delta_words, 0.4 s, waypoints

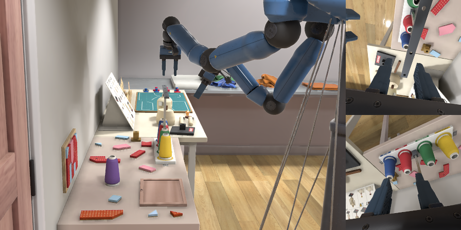R 126 372 1990, -47 88 9, -18 0 -98, 45. L -9 274 1999, -1 97 25, -100 0 -6, 42. Base. Camera 646, 1 23 97, 100 -2 0

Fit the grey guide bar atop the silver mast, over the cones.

R right 0 L right 4 up 12 away 10 tipaway 0 B500500500
